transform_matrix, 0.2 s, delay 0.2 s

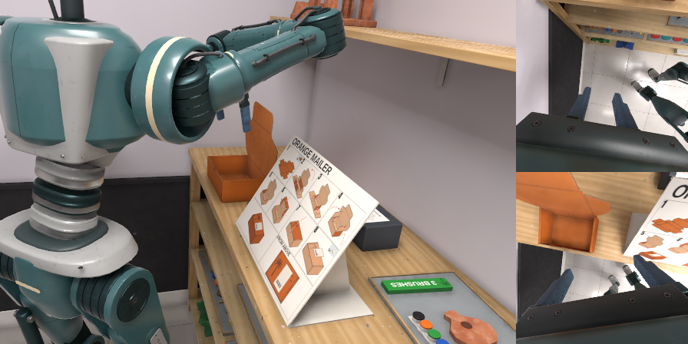R 447 -119 1100, 24 -9 -97, -44 -90 -3, 109. L 434 276 1067, 19 -5 -98, -80 -59 -12, 40. Base. Camera -571 -624 1408, 86 35 -37, 41 -91 8
right matrix: 0.866 -0.438 0.240 0.447 -0.430 -0.898 -0.087 -0.119 0.254 -0.028 -0.967 1.100; gripper: 0.109
left matrix: 0.571 -0.799 0.190 0.434 -0.807 -0.589 -0.050 0.276 0.152 -0.125 -0.981 1.067; gripper: 0.040
base: 0.000 0.000 0.000

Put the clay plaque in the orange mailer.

right matrix: 0.805 -0.550 0.220 0.439 -0.525 -0.835 -0.165 -0.238 0.275 0.017 -0.961 1.145
left matrix: 0.571 -0.799 0.191 0.433 -0.807 -0.589 -0.048 0.275 0.151 -0.127 -0.980 1.068
